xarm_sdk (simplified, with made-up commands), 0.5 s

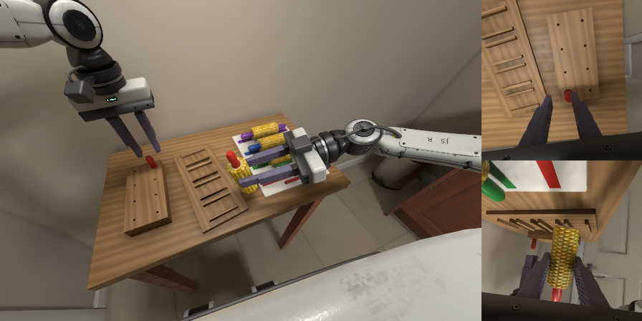R 374 -92 104, 15 93 -34, -99 16 0, 42. L 512 132 114, -1 -2 -100, -11 99 -2, 34. Base. Head -16 49. Camera 146 -21 422, 64 -18 -75, -27 -96 0
right.set_servo_cartesian([374.4, -91.9, 103.8, -179.5, 70.0, -98.6])
right.set_gripper_position(280)
left.set_servo_cartesian([512.0, 132.4, 113.7, -178.7, -0.6, -173.8])
left.set_gripper_position(229)
base.move(0.0, 0.0, 0.0)
head.move(-15.6, 48.6)

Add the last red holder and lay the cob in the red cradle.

right.set_servo_cartesian([375.2, -83.8, 114.6, -179.6, 70.2, -98.6])
right.set_gripper_position(263)
left.set_servo_cartesian([521.0, 145.5, 109.2, -180.1, -0.1, -174.0])
